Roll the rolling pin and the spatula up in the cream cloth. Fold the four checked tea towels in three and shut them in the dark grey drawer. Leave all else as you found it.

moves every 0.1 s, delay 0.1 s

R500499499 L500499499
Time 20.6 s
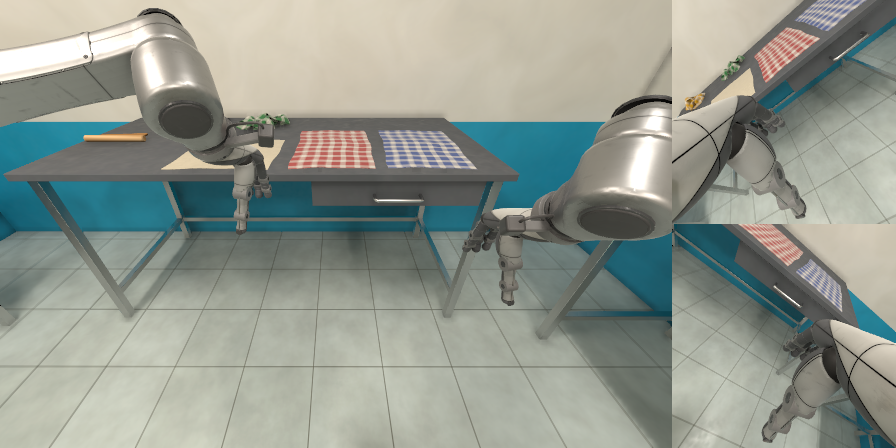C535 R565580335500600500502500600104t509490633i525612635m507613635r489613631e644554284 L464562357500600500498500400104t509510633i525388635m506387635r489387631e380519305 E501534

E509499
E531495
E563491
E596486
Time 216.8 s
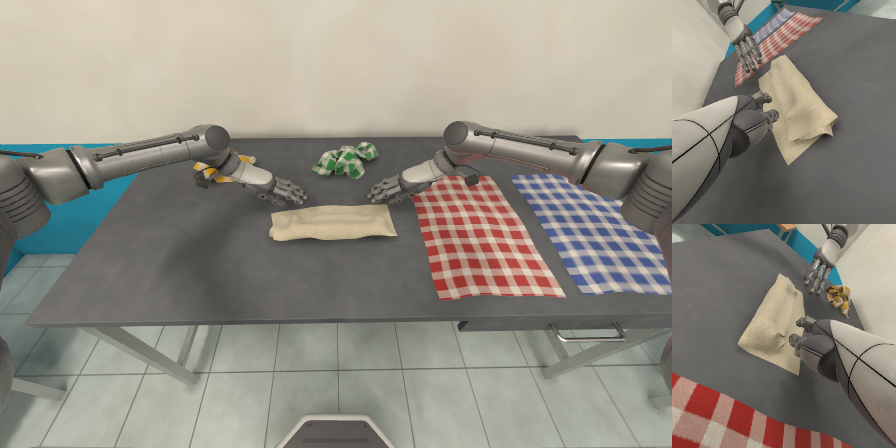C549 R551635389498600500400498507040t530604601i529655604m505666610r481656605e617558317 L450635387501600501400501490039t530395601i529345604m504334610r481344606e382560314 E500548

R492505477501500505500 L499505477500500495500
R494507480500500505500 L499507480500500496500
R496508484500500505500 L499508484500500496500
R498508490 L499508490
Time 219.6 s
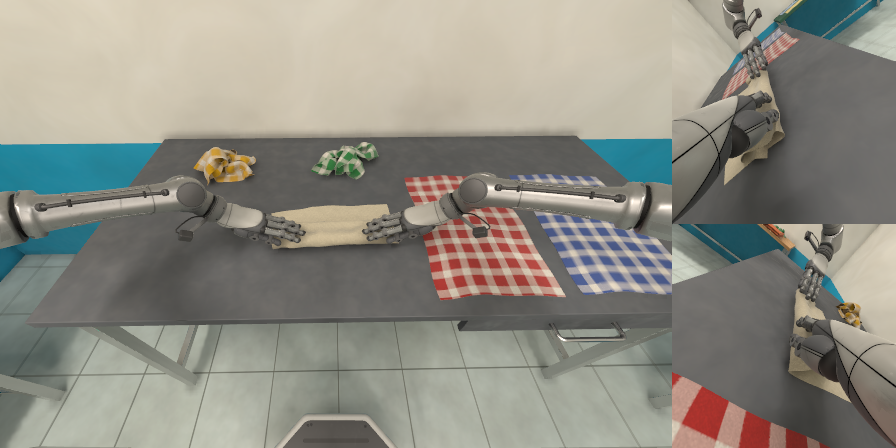C549 R548644362489599501401489508040t530604601i529655604m505667609r481656605e632560303 L450644360511599501401511490040t530395601i529345604m504333608r481344606e367562299 E500548

R500499488 L500500488m501503503
R500499489m500499502 L500500488m500503503
R500499489m500500501 L500500488
R500499489m500501500 L500500489
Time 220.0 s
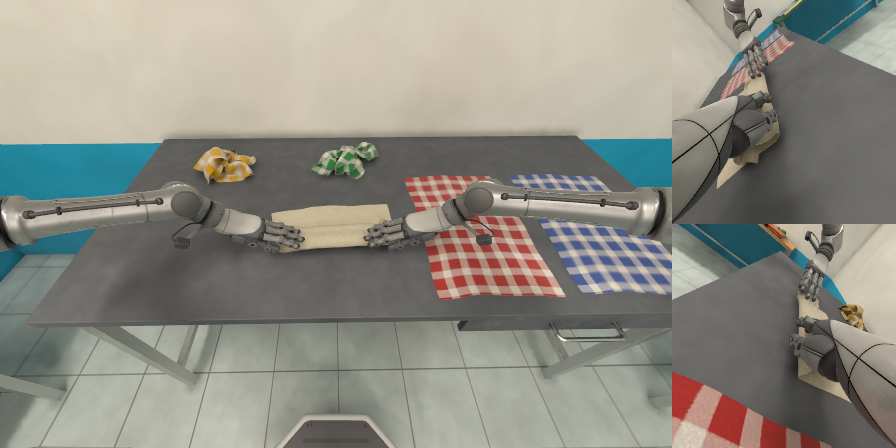C549 R548644357489599501401489508039t530604601i529655604m505665611r481656605e634559301 L450644355511599501401511490040t530395601i529345604m505334610r481343605e365561296 E500548

R499499489 L500500490
R500500490 L500499490
R500500490m500502498e501497499 L500499490
R500499491 L500499491m499499499
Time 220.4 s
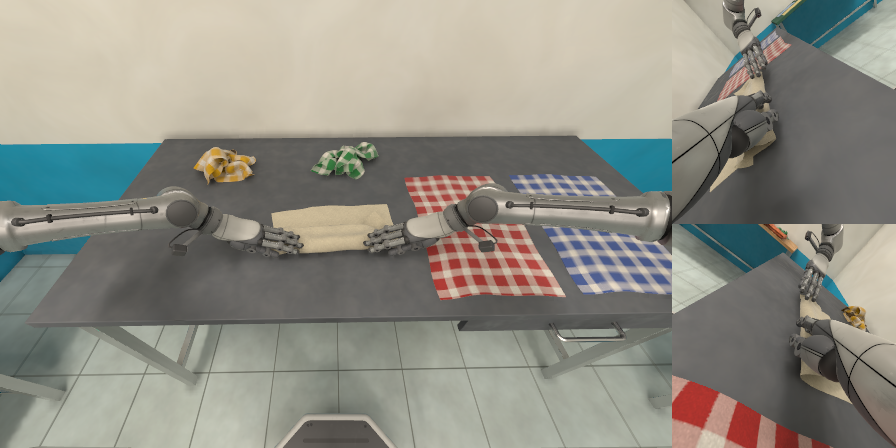C549 R548644353489599501401489507040t530604601i529655604m505666610r481656605e636558299 L450644351511599501401511490039t530395601i529345604m505336611r481343605e363560294 E500548

R500498492 L501499492
R500499493 L501500492
R500500494 L500500493
R500500494 L500499495e500497501
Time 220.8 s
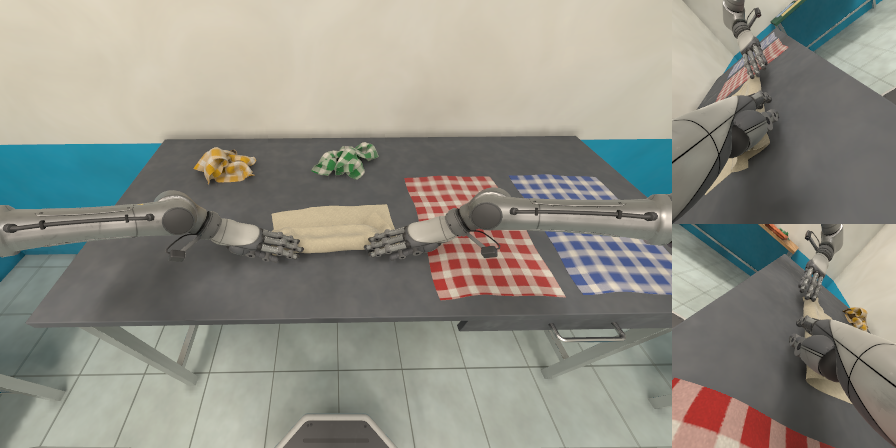C549 R548645349489599501401489508040t530604601i529655604m505667610r481656605e637557298 L450645347511599501401511490039t530395601i529345604m504335610r481344605e362559293 E500548

R500499495 L500499496
L500499497
L500499498
hold
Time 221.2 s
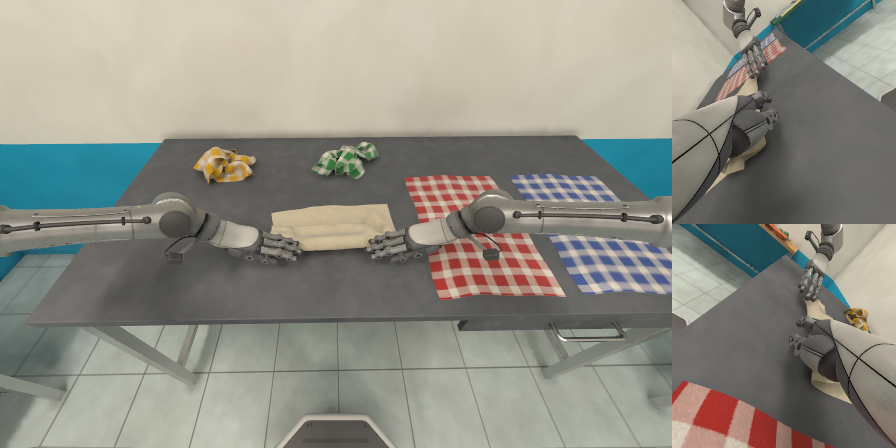C549 R548644348489599501401489508040t530604601i529655604m505667610r481656605e637556297 L450644346511599501401511490039t530395601i529345604m504335610r481344605e362558292 E500548

hold
R500493500 L500493500
R500487501 L500487501
R500485503 L500485502
R500488504 L501487503
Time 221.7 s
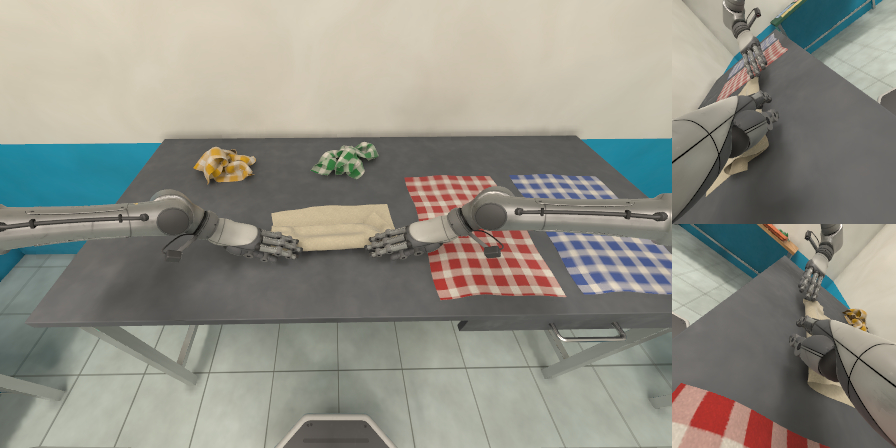C549 R548642348489599501401489508040t530604601i529655604m505667610r481656605e637555297 L450642346510599501401511490039t530395601i529345604m504335610r481344605e361557292 E500548

R500493509 L501492507
R500497514 L500497512
R499499520e490502513 L500500519
R499499524 L500500524
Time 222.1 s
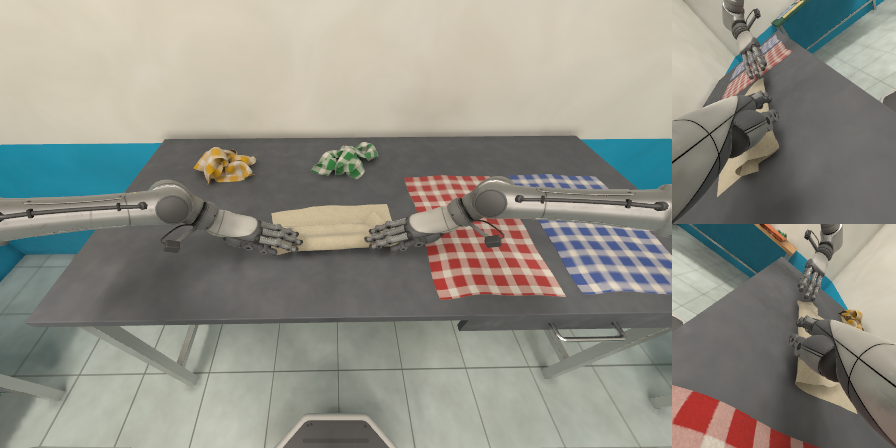C549 R548638353489599501401489508040t530604601i529655604m505667610r481656605e636554299 L450638350510599501401511490039t530395601i529345604m504335610r481344605e362556294 E500548

R500499526 L499499525
R500499524 L500498523
R500499518 L500498518
R500499512 L500499512e508503509
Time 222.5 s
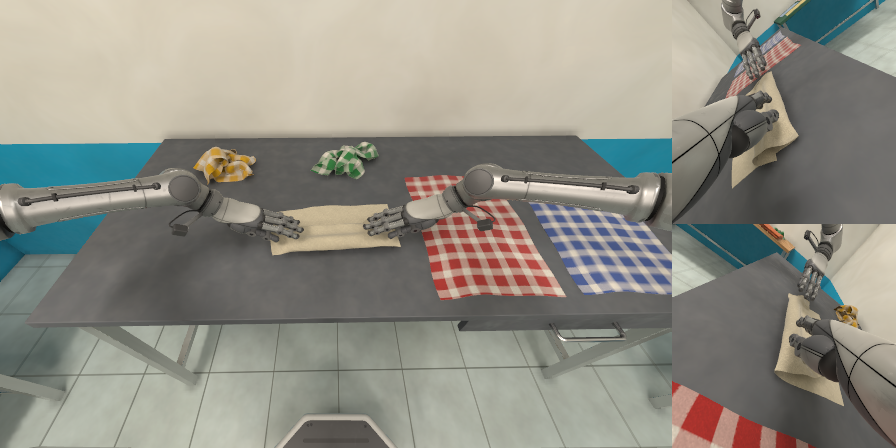C549 R548639363489599500401489507040t530604601i529655604m505667610r481656605e632557304 L450639360511599501401511490039t530395601i529345604m504335610r481344605e366559298 E500548

R500502505 L500502506e506502507
R500505501 L500506501
R500509499 L500509498
R500510499 L500510498
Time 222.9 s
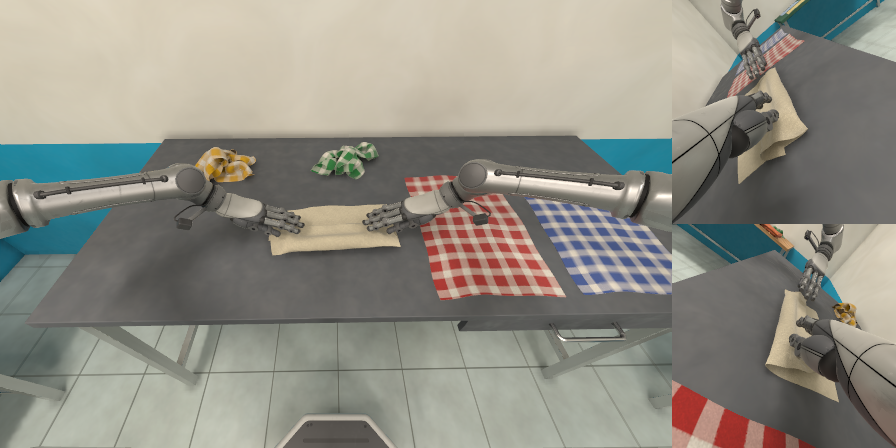C549 R548640367489599500401489507040t530604601i529655604m505667610r481656605e630558306 L450640364511599501401511490039t530395601i529345604m504335610r481344605e368560301 E500548

R500510498 L500510499
R500507498 L500508499
R500504498 L500504498
R500501497 L500500497
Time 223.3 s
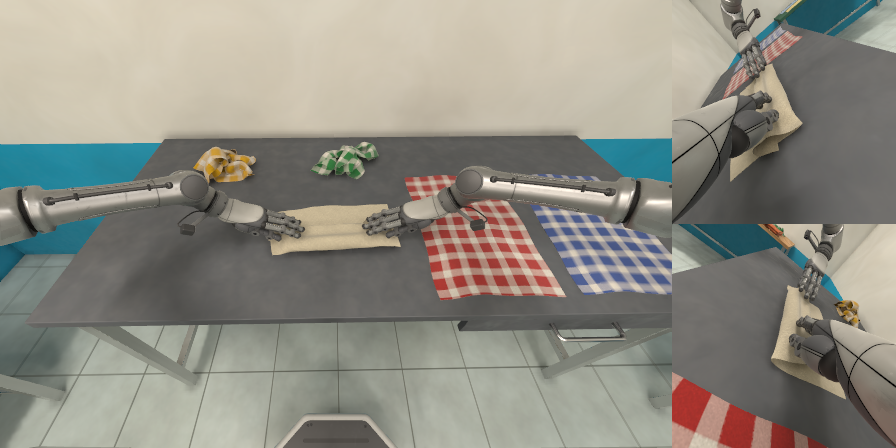C549 R548644367489599501401489508040t530604601i529655604m505667610r481656605e629561306 L450644364511599501401511490039t530395601i529345604m504335610r481344605e369562301 E500548

R500499495 L500499495
R500499494 L501499494
R500499493 L501499493
R500499493 L500499493
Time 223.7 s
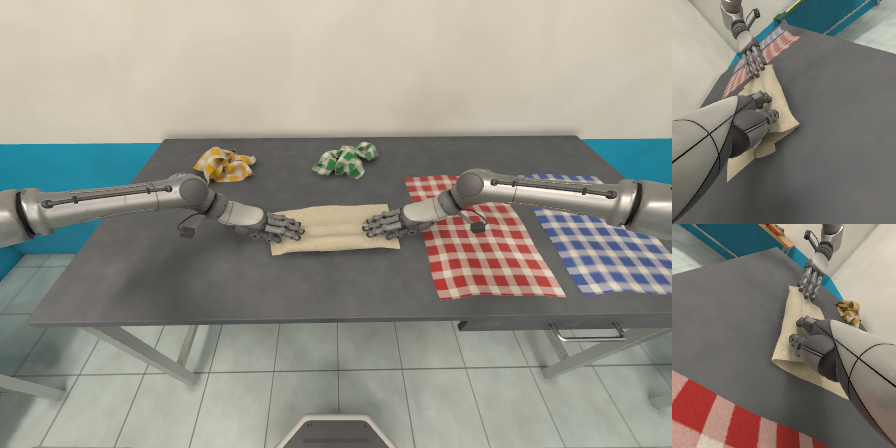C549 R548645365489599501401489507040t530604601i529655604m505667610r481656605e630561305 L450645362511599501401511490039t530395601i529345604m504335610r481344605e368562300 E500548

R500499492 L500499492
R500499490 L500499490
R500499489e502497498 L500499489
R500499489e502497498 L500499489
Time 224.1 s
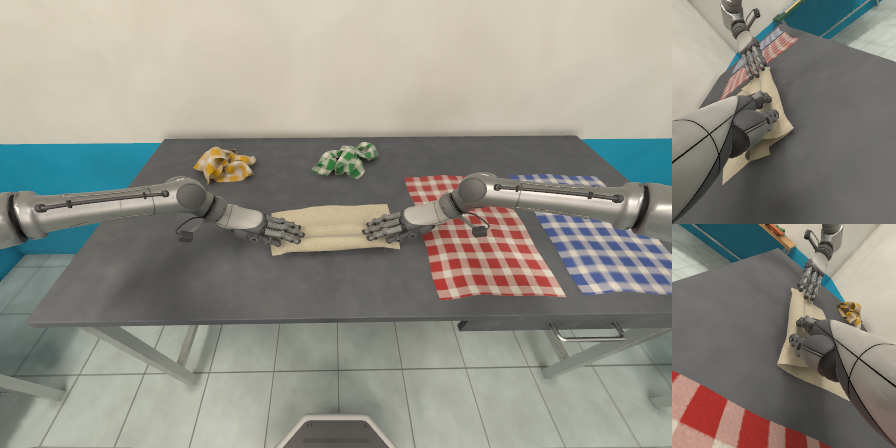C549 R548645362489599501401489508040t530604601i529655604m505667610r481656605e631560303 L450644359510599501401511490039t530395601i529345604m504335610r481344605e367562298 E500548

R500499489e502498498 L500500488
R500500487e503498497 L500500488m501500501
R501500487 L500500487
R500500487m501500499 L501500487m501502503
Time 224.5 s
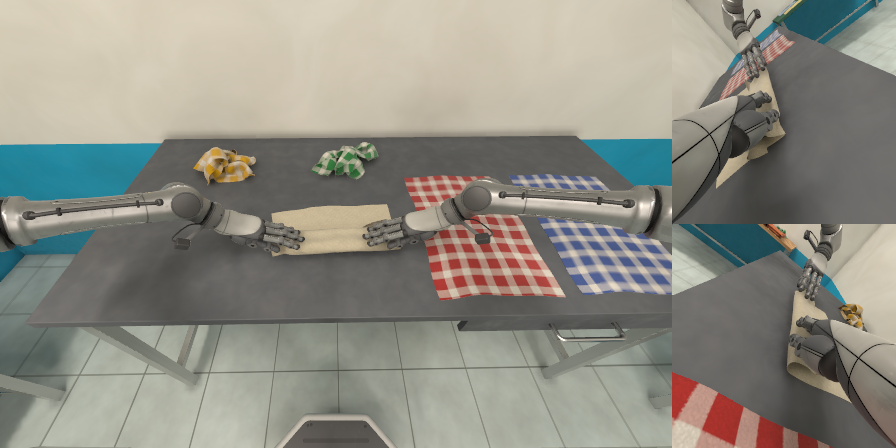C549 R548645358489599501401489508041t530604601i529655604m504668608r481656605e633559302 L450645355511599501401511490040t530395601i529345604m504333608r481344605e365561296 E500548

R500500487 L501500487m501503504
R500500487 L500500487e497495497
R500500487m500500498 L500500487m501504504
R500500487m500500497 L500500487
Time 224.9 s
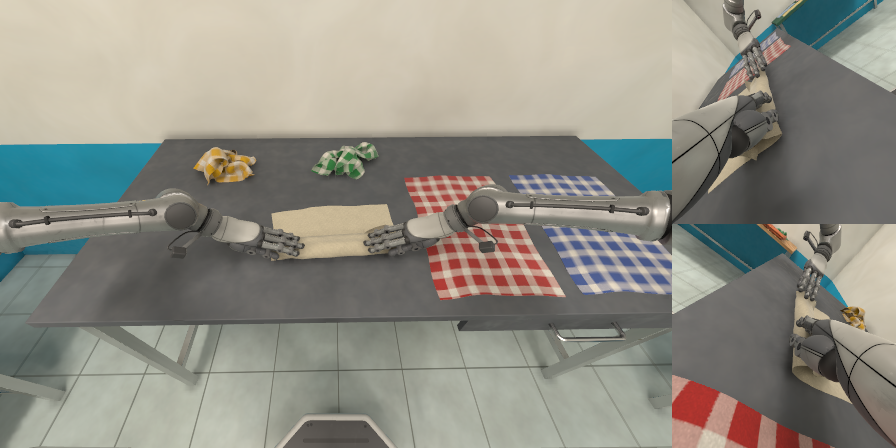C549 R548645352489599501401489508040t530604601i529655604m505667609r481656605e636557299 L450645349511599501401511490040t530395601i529345604m505332608r481344605e363559294 E500548

R500500487m499502495 L500500487
R500499487m499501497 L500499487
R500499487m500499502 L500499487m499499499
R500499487 L501499487m499498498
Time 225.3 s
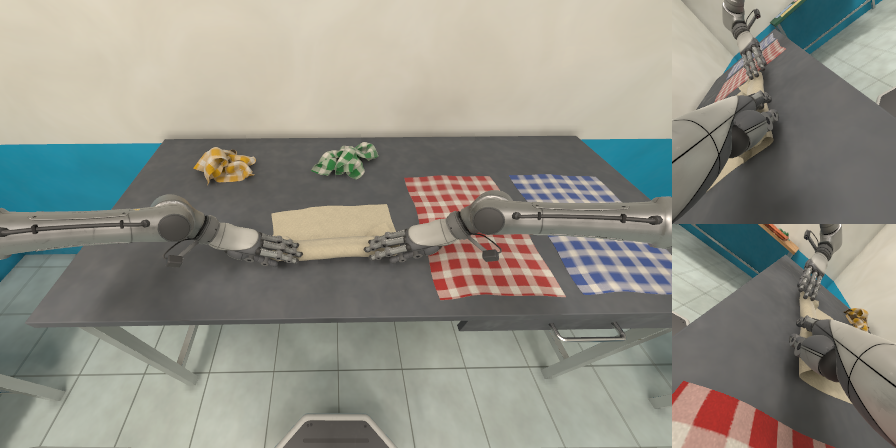C549 R548645347489599501401489508041t530604601i529655604m505668606r481656605e637556297 L450645344511599501401511490039t530395601i529345604m506336612r481343605e361558291 E500548

R500499489 L500500489
R500499490 L500500489
R500500490 L500499490
R500500490e501497499 L501499490
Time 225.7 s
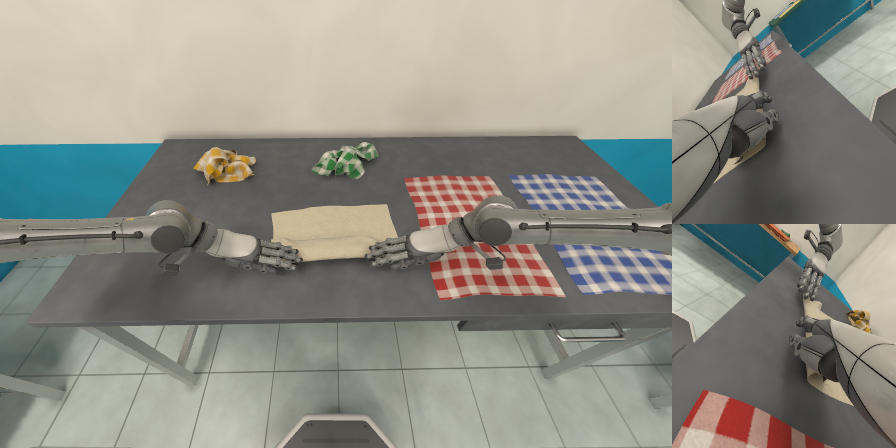C549 R548645343489599501401489508040t530604601i529655604m505666610r481656605e639556295 L450645339510599501401511490040t530395601i529345604m505334610r481344605e360557289 E500548

R500499491 L501499492
R500499492 L500499493
R500499494 L500500493
R500499495 L500500494
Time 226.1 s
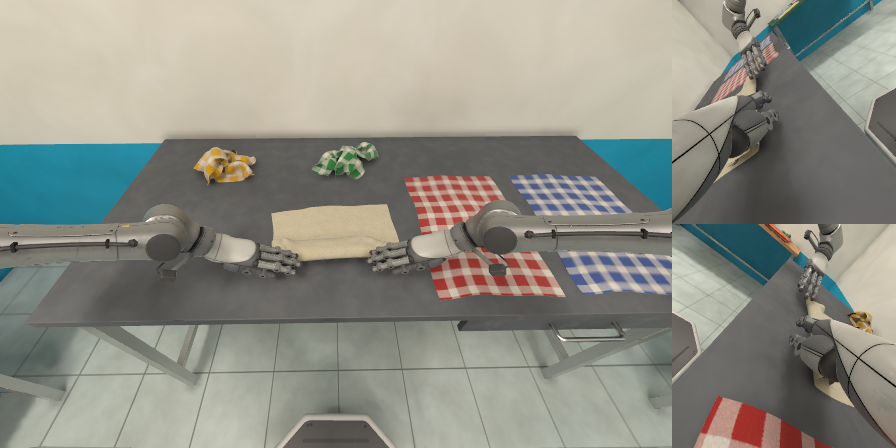C549 R548645339489599501401489507040t530604601i529655604m505666610r481656605e640554294 L450645336511599501401511490040t530395601i529345604m505334610r481344605e359557288 E500548

R500500496 L500499496
R500499497
R500496498 L500496498
R499493499 L500493499
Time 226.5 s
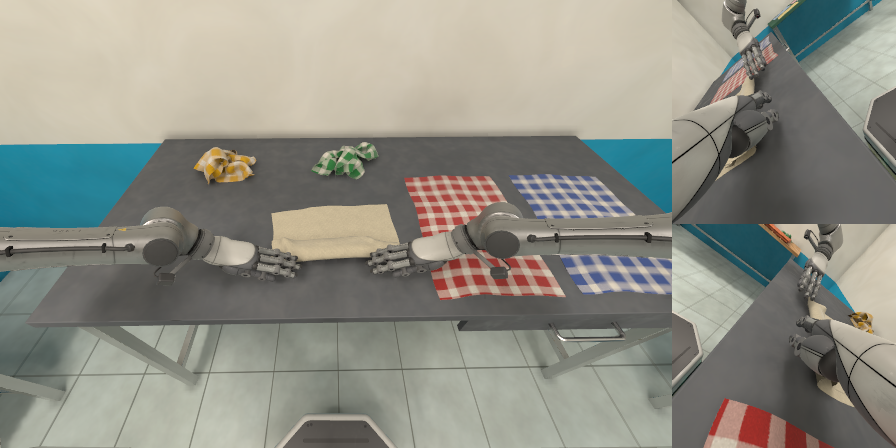C549 R548645338489599501401489508040t530604601i529655604m505666610r481656605e640554293 L450645335511599501401511490040t530395601i529345604m505334610r481344605e358557287 E500548

R499489499 L501489500
R500486500 L501487501
R500486501 L500486502
R500489502 L500488503
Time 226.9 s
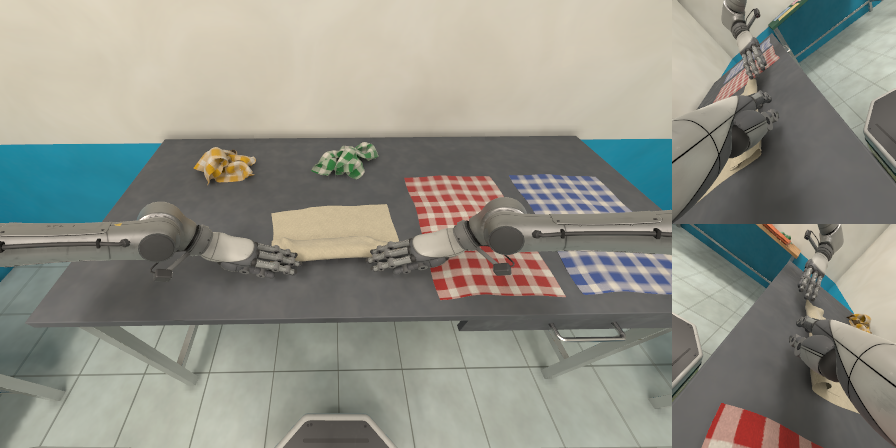C549 R548641338489599501401489507040t530604601i529655604m505666610r481656605e641552292 L450641335511599501401511490040t530395601i529345604m505334610r481344605e358555286 E500548

R500492504 L500492505
R500495507 L500495509e504495508
R499496513 L500496514e506499510
R500496518 L500496519e507503511
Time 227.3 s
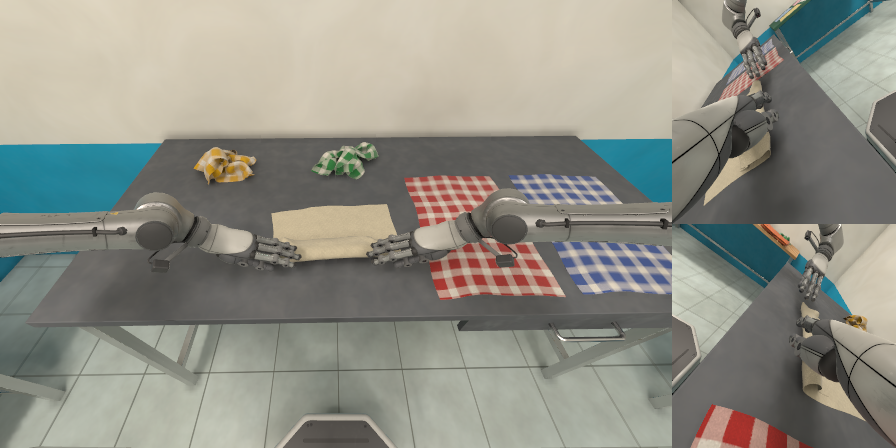C548 R548637340489599501401489507040t530604601i529655604m505666610r481656605e641550293 L450637338511599501401511490040t530395601i529345604m505334610r481344605e358552288 E500548

R500496521 L500496522e508503513
R499497521 L500497523
R500496522 L500496523
R500497520 L500497521
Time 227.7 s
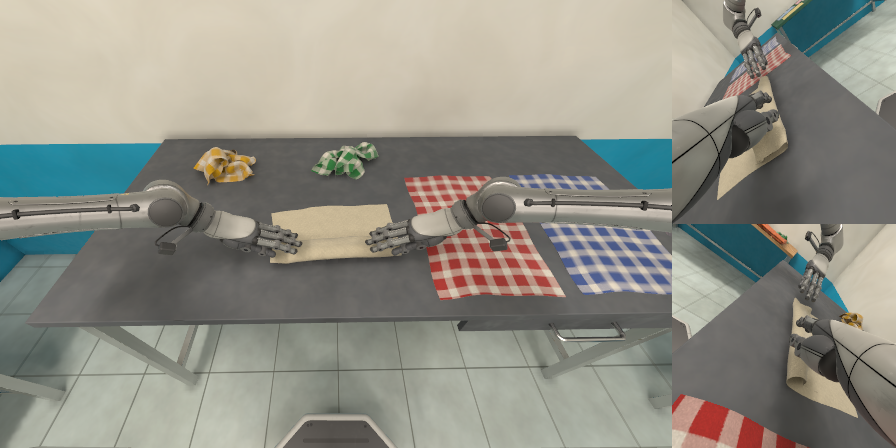C549 R548636349489599500401489507040t530604601i529655604m505666610r481656605e638551297 L450636347511599501401511490040t530395601i529345604m505334610r481344605e361553292 E500548

R500498516 L500498517
R500498511 L500498513
R499498506 L499498507
Re497499504
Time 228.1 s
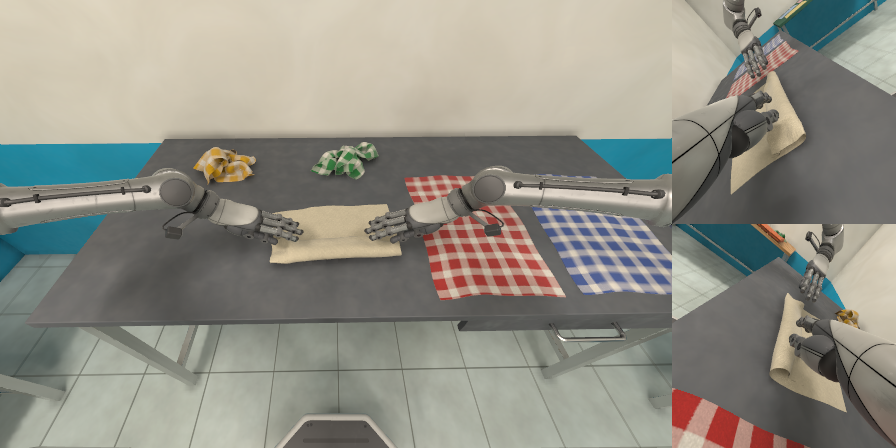C549 R548635356489599500401489507040t530604601i529655604m505666610r481656605e635553300 L450635355511599501401511490040t530395601i529345604m505334610r481344605e364555296 E500548

R500499499
hold
L501500499
R500504499 L501503497
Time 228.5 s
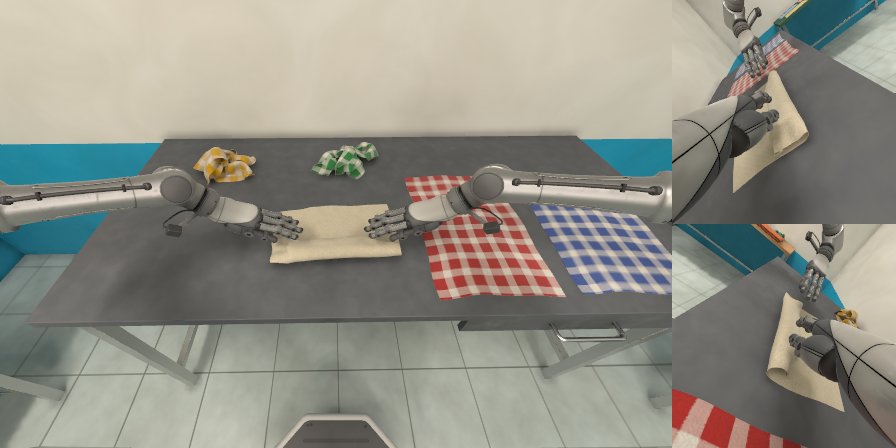C549 R548635357489599501401489507040t530604601i529655604m505666610r481656605e635552301 L450635356511599501401511490040t530395601i529345604m505334610r481344605e364555296 E500548

R500508499 L500507496
R500510500 L500510495
R500510500 L500511495
R500510499 L500510495
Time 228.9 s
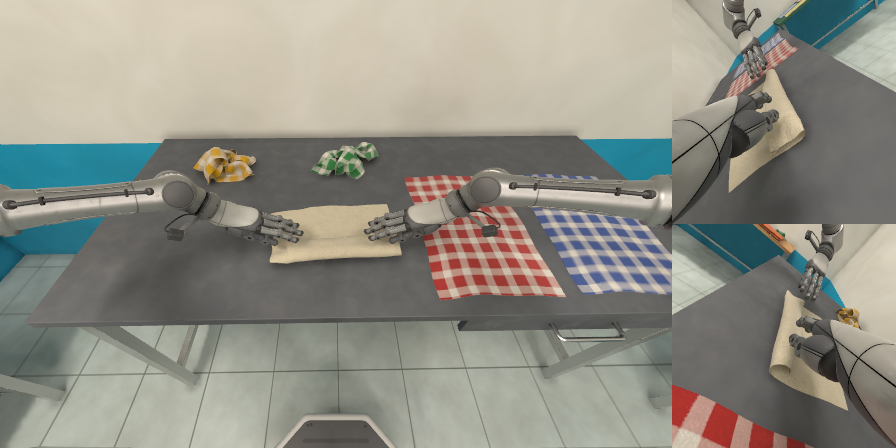C549 R548638357489599501401489507040t530604601i529655604m505666610r481656605e634554301 L450638355511599501401511490040t530395601i529345604m505334610r481344605e364556296 E500548

R500509498 L500509497
R500509498 L500509498
R500508498 L500508498e503504503
R500506497 L500506498e503501504
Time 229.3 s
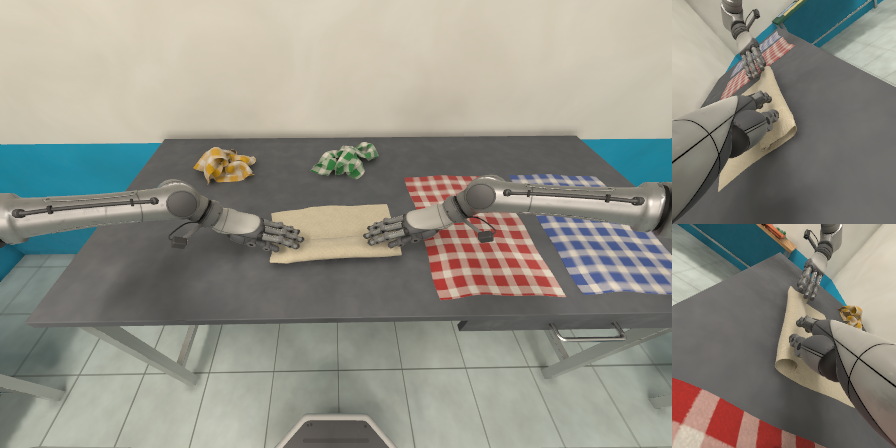C549 R548642357489599501401489508040t530604601i529655604m505666610r481656605e634557301 L450642354511599501401511490040t530395601i529345604m505334610r481344605e364559296 E500548

R500504497 L500504498e502503502
R500501496 L500502496e501502501
R500499496 L500499495e500500500
R500499494 L500499494
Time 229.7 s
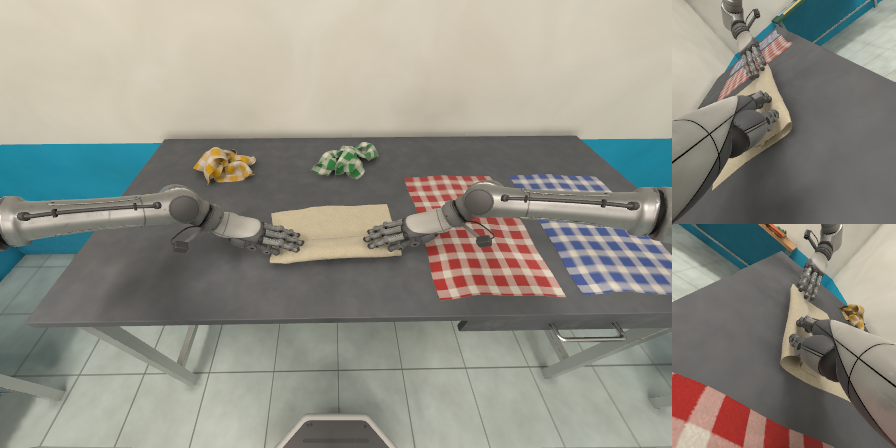C549 R548645356489599501401489508040t530604601i529655604m505666610r481656605e634558301 L450645353511599501401511490040t530395601i529345604m505334610r481344605e364559296 E500548

R500499492 L500499493
R500499490 L500499491
R500499489 L501499489
R500499488e502496498 L501499488
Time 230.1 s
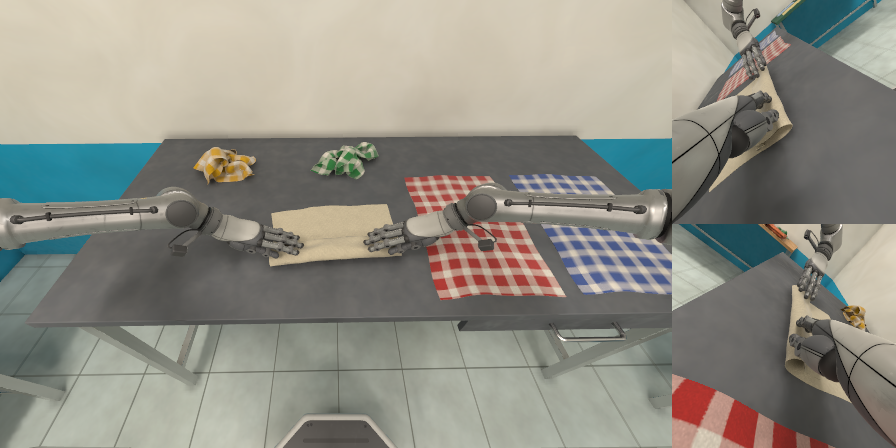C549 R548644353489599501401489508040t530604601i529655604m505666610r481656605e635558300 L450644350511599501401511490040t530395601i529345604m504334610r481344605e363558295 E500548

R500500488e502496498 L500500488
R500500488 L500500488
R500500487m500499502 L500500488m501502502
R500500487m500498503 L500500488m501503503
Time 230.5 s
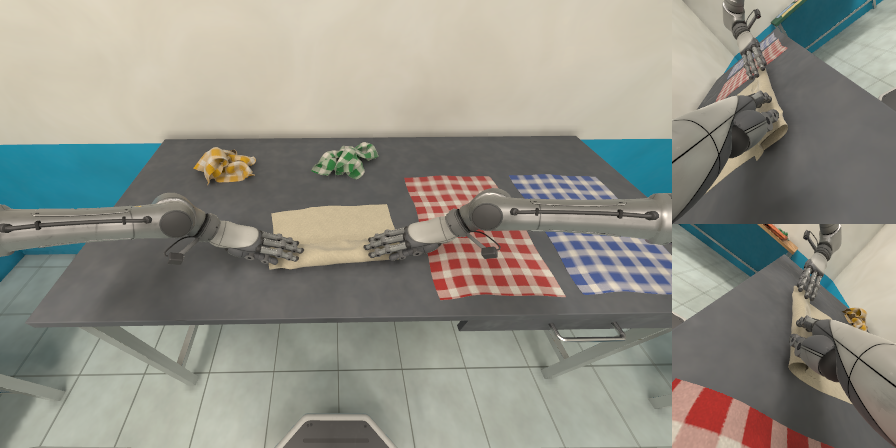C549 R548644349489599501401489508040t530604601i529655604m505667608r481656605e637556298 L450645346511599501401511490040t530395601i529345604m504332608r481344605e362558292 E500548

R500500488 L500500488m501503504
R500500489m500497503 L500500489m501504504
R500500490m500497503 L500500490m500504505
R500500491 L500500491
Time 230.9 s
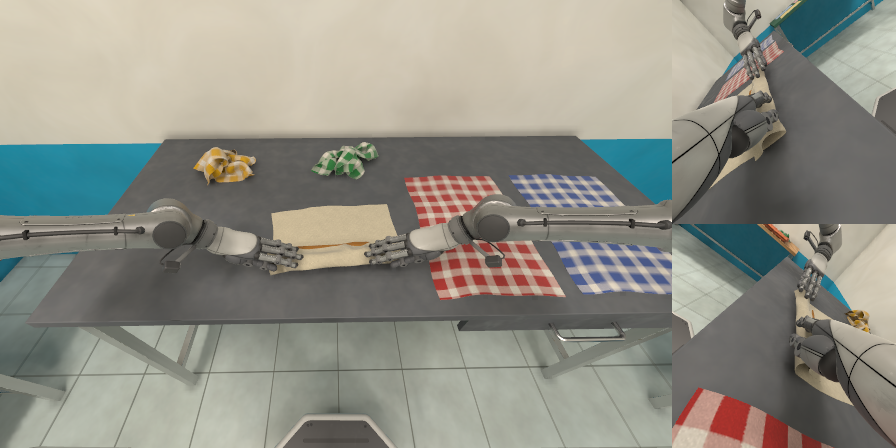C549 R548645344489599501401489508040t530604601i529655604m505666610r481656605e638555296 L450644341511599501401511490040t530395601i529345604m505333608r481344605e360557290 E500548

R500499493 L500500493m499503504
R500499495m500500501 L500500495
R500499496m500501499 L500499497
R500496498 L500496498
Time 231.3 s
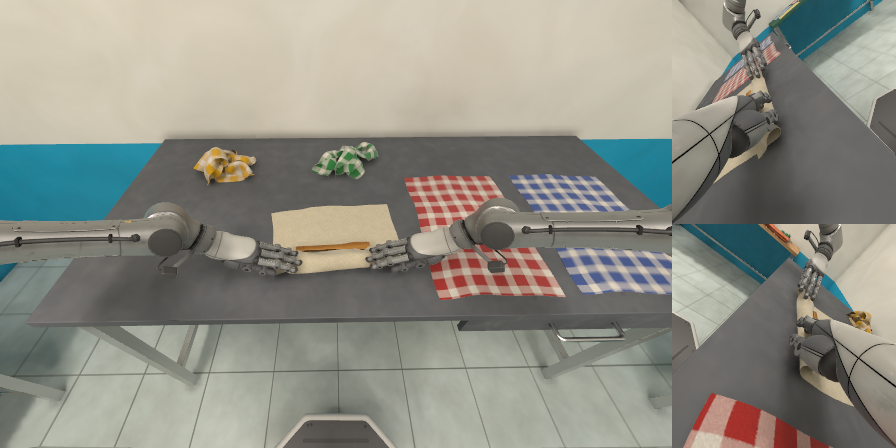C549 R548645341489599501401489507039t530604601i529655604m505665612r481656605e639555295 L450645338511599501401511490039t530395601i529345604m505335611r481344605e359557289 E500548

R500493499 L500493500m499501501
R500489500m500501499 L500489501m500499498
R500486500 L500486501m500498497
R500486501 L500487501
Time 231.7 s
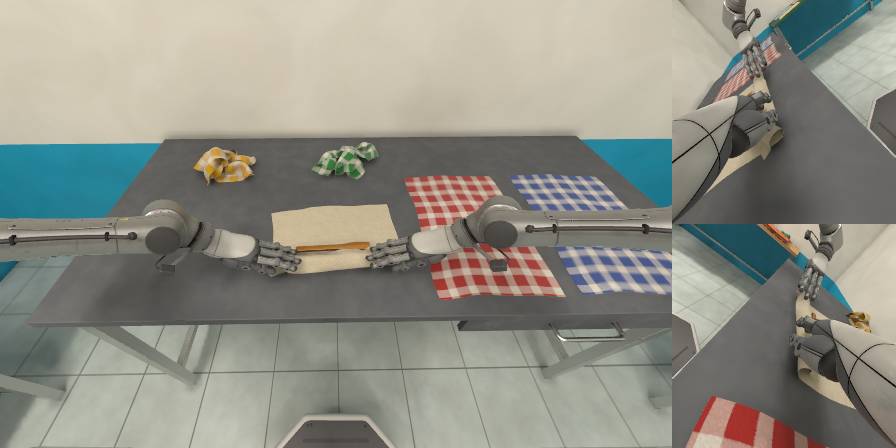C549 R548642341489599501401489508040t530604601i529655604m505665610r481656605e640553294 L450642338511599501401511490038t530395601i529345604m505337613r481344605e359555288 E500548

R500489502 L501488502
R499492506e497496505 L501491507
R500494511e495496508 L500494512
R500495519 L500495519
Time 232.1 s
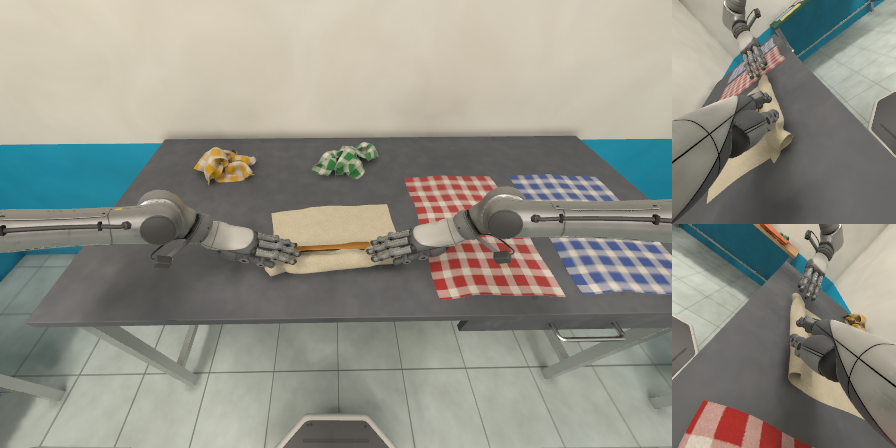C548 R548637343489599501401489507040t530604601i529655604m505666610r481656605e640551294 L450637340511599501401511490039t530395601i529345604m505335610r481344605e359553289 E500548

R499495525 L500495526e510500516
R499495530 L500495532
R500496534 L500496535
R500496536 L500496536
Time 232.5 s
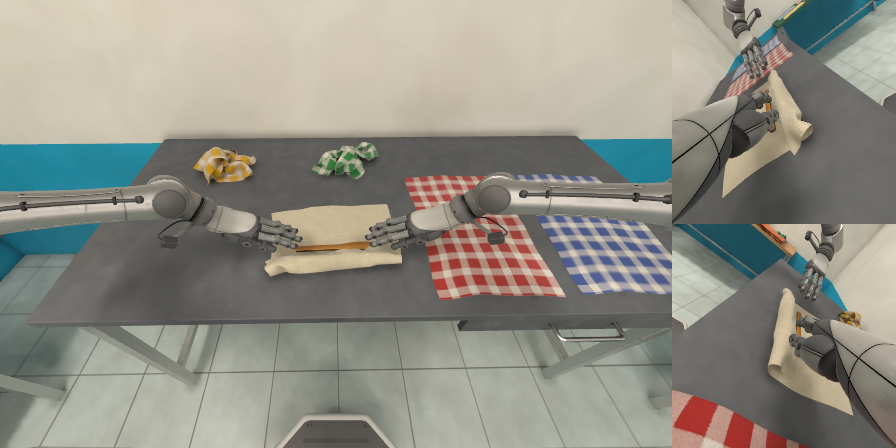C549 R548635353489599500401489507040t530604601i529655604m505666610r481656605e636551299 L450635351511599501401511490039t530395601i529345604m505335610r481344605e363553294 E500548

R499496536 L499496537
R499496533e483508518 L499497535
R500497530e484506516 L500497531
R500497524e485504515 L500497524
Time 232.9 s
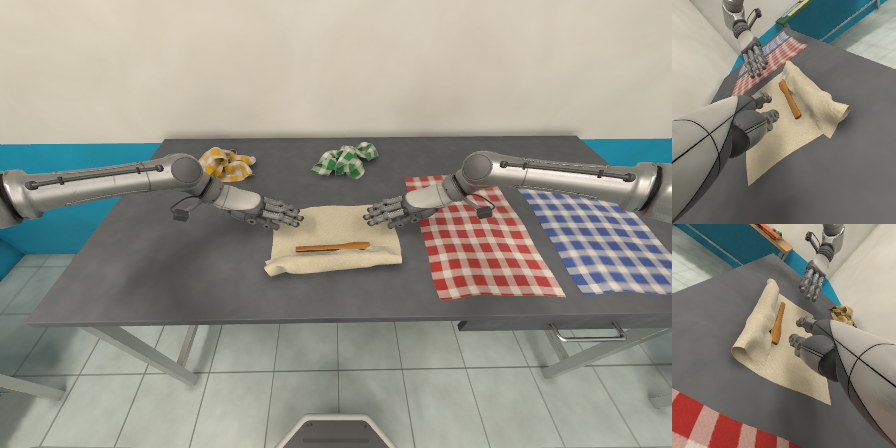C549 R548635368489599500401489507040t530604601i529655604m505666610r481656605e630556306 L450635367511599501401511490039t530395601i529345604m505335610r481344605e369557302 E500548

R500498517 L500498518
R500498509 L500498510
L500498502
hold
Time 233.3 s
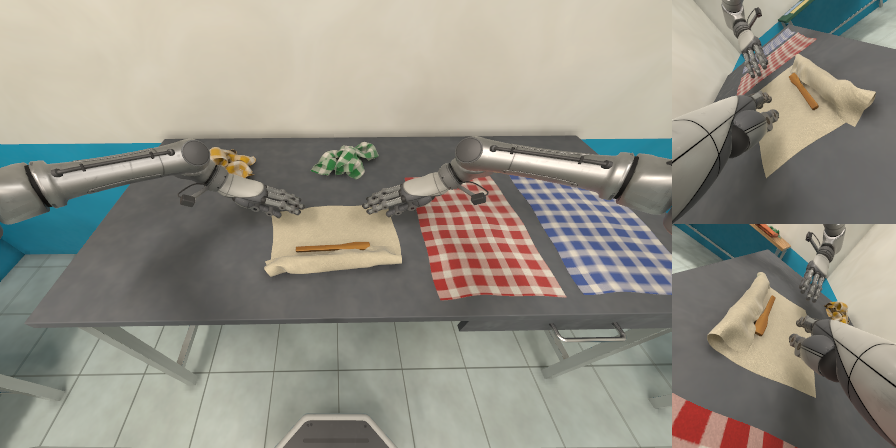C549 R548634377489599500401489507040t530604601i529655604m505666610r481656605e625557310 L450634375511599501401511490039t530395601i529345604m505335610r481344605e373559306 E500548

hold
R500500489 L500500487
R500501478 L500501475e490495490
R501501468 L500502463e485493484
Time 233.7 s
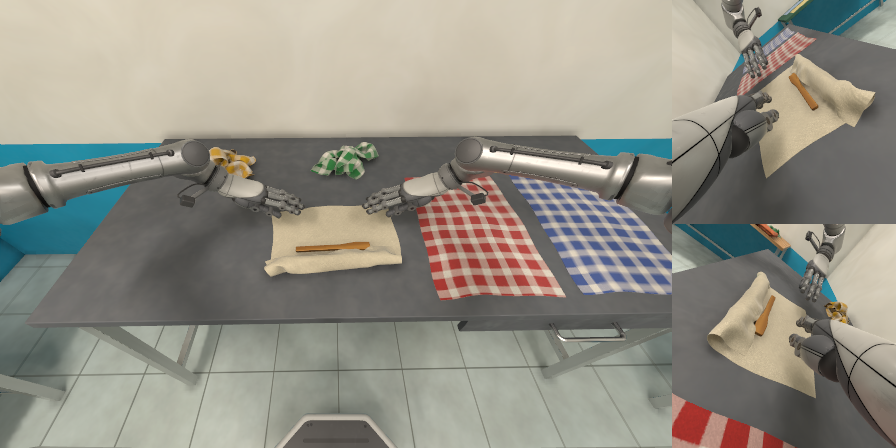C549 R548634375489599501401489508040t530604601i529655604m505666610r481656605e626556309 L450634373511599501401511490039t530395601i529345604m505335610r481344605e372559305 E500548

R501502463 L501502457e484492482
R500503462 L501503455e484492481
R500504463 L500504458
R501505469 L500505465
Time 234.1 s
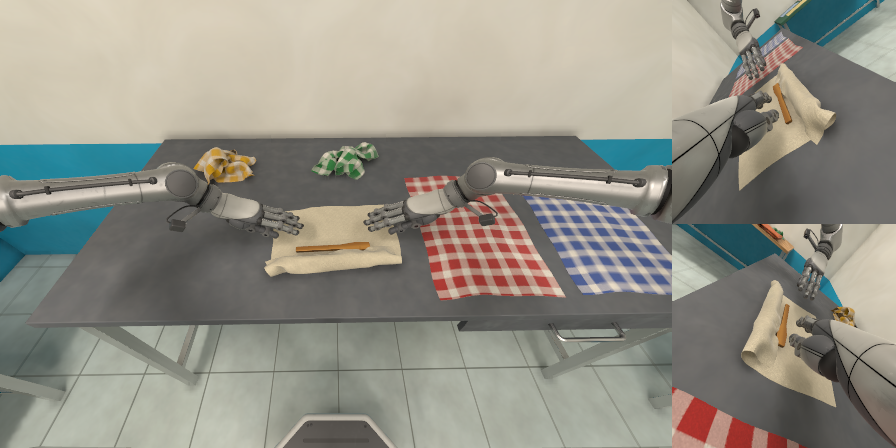C549 R548635361489599501401489508040t530604601i529655604m505666610r481656605e633553303 L450635357510599502401510490039t530395601i529345604m505335610r481344605e365554297 E500548

R500505476 L501505473
R500506485 L501506483
R500507490 L500507490
R500509494 L500509493
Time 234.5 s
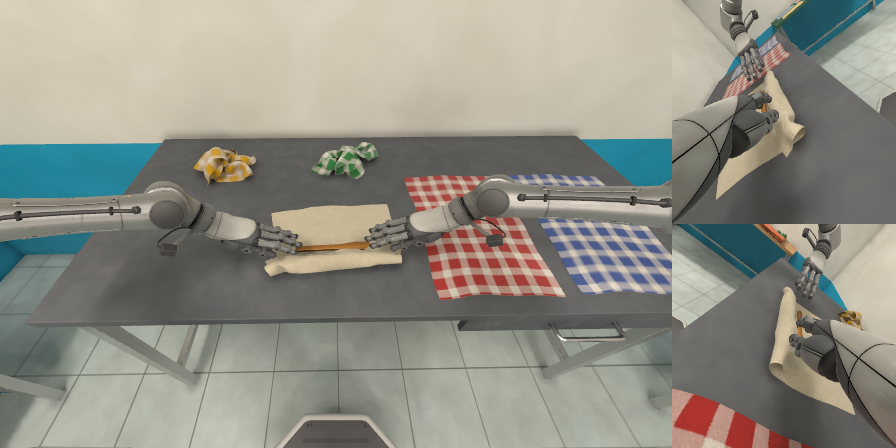C549 R548638351489599501401489507040t530604601i529655604m505666610r481656605e637552298 L450637346510599502401510490039t530395601i529345604m505335610r481344605e361553292 E500548

R500510495 L500510494
R500510495e498505502 L501510495
R500509495e498504502 L501509496
R500507495e498504502 L500507496
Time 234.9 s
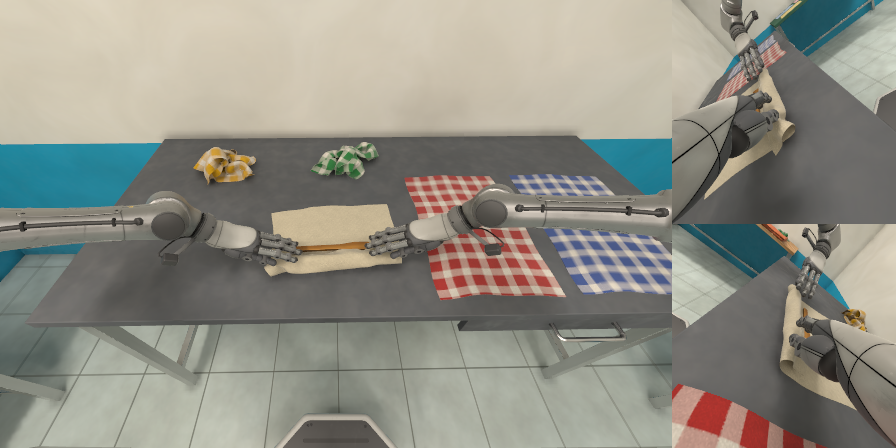C549 R548642349489599501401489508040t530604601i529655604m505666610r481656605e637554298 L450642343510599501401511490039t530395601i529345604m505335610r481344605e361556291 E500548

R500505495e499503501 L500505495
R500502494 L500502493
R500500492 L500501492
R500500491m500499501 L500500492m500501502
